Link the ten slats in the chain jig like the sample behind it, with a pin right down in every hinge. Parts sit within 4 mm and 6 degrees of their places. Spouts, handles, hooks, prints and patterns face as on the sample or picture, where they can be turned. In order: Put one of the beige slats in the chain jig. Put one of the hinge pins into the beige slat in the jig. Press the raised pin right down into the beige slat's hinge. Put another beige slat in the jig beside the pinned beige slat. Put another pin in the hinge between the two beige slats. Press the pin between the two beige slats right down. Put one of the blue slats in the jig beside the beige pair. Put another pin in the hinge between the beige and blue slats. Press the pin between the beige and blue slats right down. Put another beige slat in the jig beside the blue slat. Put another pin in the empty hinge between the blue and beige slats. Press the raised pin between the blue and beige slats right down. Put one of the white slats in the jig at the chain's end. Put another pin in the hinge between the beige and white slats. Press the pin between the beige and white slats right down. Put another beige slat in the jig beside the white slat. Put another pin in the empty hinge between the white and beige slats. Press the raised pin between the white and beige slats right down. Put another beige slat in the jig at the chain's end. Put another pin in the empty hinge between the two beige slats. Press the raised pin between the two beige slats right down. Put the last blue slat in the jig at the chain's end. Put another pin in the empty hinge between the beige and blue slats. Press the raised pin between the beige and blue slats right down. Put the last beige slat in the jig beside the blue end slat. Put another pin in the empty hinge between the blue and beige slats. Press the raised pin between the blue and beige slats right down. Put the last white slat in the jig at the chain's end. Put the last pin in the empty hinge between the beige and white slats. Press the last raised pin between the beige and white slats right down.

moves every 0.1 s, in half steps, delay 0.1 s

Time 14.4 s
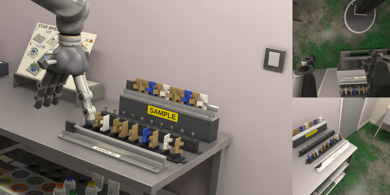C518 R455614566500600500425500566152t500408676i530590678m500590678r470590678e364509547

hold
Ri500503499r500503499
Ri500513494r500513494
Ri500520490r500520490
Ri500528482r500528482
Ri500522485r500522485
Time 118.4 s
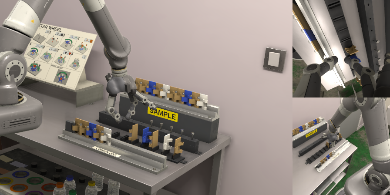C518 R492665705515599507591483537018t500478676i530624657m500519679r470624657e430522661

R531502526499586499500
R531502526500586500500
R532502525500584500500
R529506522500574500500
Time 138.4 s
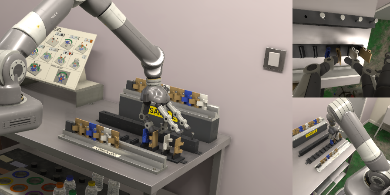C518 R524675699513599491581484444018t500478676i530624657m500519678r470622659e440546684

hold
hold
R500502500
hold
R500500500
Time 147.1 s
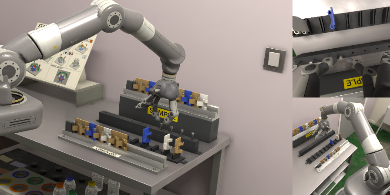C518 R531676731494600506431492572025t500475676i530622659m500523678r470624657e471563666

R500508500501500499500
hold
hold
hold
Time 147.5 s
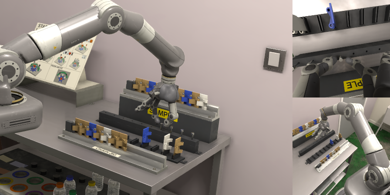C518 R531677731495600506431492572025t500475676i530622659m500523678r470624657e471563665

hold
R501500499499500499500t500505500i500503498m500495500
R501502499
Rm500495500
R500502500t500505500m500495500
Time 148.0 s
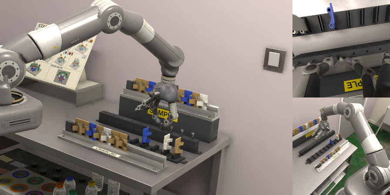C518 R531678731495600506431493572017t500479676i530624658m500519678r470624657e471563666

R500502500t500505500m500495500
Rt500505500m500495500
Rt500505500m500495500
R500498500t500501499i500500501m500496498
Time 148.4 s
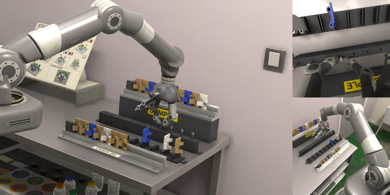C518 R531678731495600506431493572009t500483676i530625657m500515679r470624657e471563666

R499492499t500504498i500495504m500491496r500495504
R499482499t500508496i500493506m500485493r500493506
R500460500t500509496i500490508r500493506
R497442497499500501500t500509496i500493505r500492506
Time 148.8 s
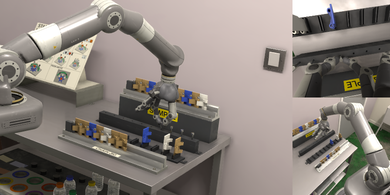C518 R531675731495600506431493572007t500483675i530616664m500514678r470620661e470561665

R486430486i500495503r500492506
R471432470500502500500i500498501r500492506
R450452448500504500500i500501499r500492505
R432476429501506501500r500492505
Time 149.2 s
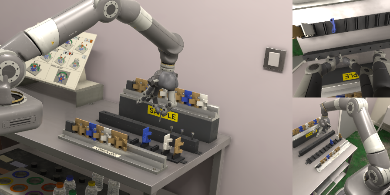C518 R526661726496600506431493572006t500484675i530604673m500514678r470611668e465546659

R424492421501508501500i500504497r500492505
R422496419501508501500r500492505
R420498419500506503500
R420498419499506501500
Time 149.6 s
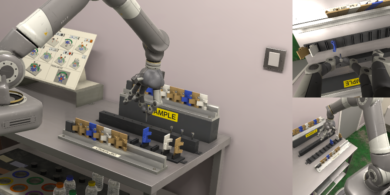C518 R509659709496600508435492576006t500484675i530602674m500514678r470601674e454530647

R422498419499506501500
R425500422500506503500
R438506432
R453510445499502501500
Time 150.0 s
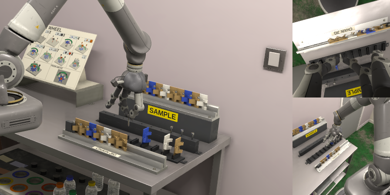C518 R493659692496600508439491579006t500484675i530602674m500514678r470599675e444519637

R472510465
R486506483
R494502494
R499502499
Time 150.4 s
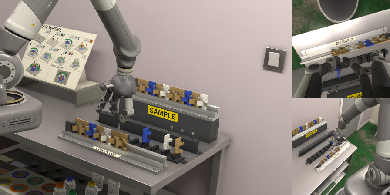C518 R487661685496600508439491579006t500484675i530602674m500514678r470599675e442518635

hold
R500500500
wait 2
R500506500
R501512501
